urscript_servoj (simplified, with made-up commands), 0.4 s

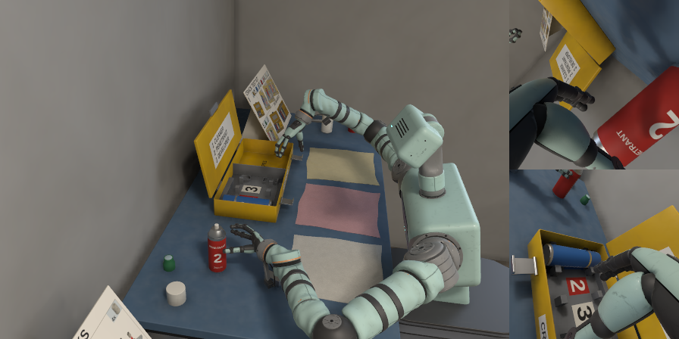R joints 46 86 0 102 134 -97 18, 502 -350 183, 2 4 -100, 74 67 4, 81, tips 13 -10 103, 18 89 104, 3 89 105. L joints 73 65 -66 119 -5 -37 19, 620 98 111, 100 0 -9, 0 100 0, 81, tips 13 10 103, 18 -89 104, 3 -89 105. Torso joints 156. Base. Camera 370 1142 946, 15 -86 -49, -98 -18 2
right: servoj([0.8002, 1.4952, -0.0033, 1.7875, 2.3388, -1.6992, 0.3071])
right: rq_move(0)
right: set_thumb([0.013, -0.010, 0.103])
right: set_index([0.018, 0.089, 0.104])
right: set_middle([0.003, 0.089, 0.105])
left: servoj([1.2788, 1.1431, -1.1582, 2.0683, -0.0845, -0.6485, 0.3259])
left: rq_move(0)
left: set_thumb([0.013, 0.010, 0.103])
left: set_index([0.018, -0.089, 0.104])
left: set_middle([0.003, -0.089, 0.105])
set_torso([0.156])
set_base([0.000, 0.000, 0.0000])

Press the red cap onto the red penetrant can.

right: servoj([0.5618, 1.6332, 0.1883, 1.8911, 2.2444, -1.6074, 0.5303])
right: set_thumb([0.013, -0.010, 0.104])
right: set_index([0.018, 0.088, 0.104])
right: set_middle([0.003, 0.090, 0.105])
left: servoj([1.2562, 1.0958, -1.1525, 1.9787, -0.1505, -0.5893, 0.3274])
left: set_thumb([0.013, 0.010, 0.104])
left: set_index([0.018, -0.089, 0.105])
set_base([0.000, 0.000, -0.0002])
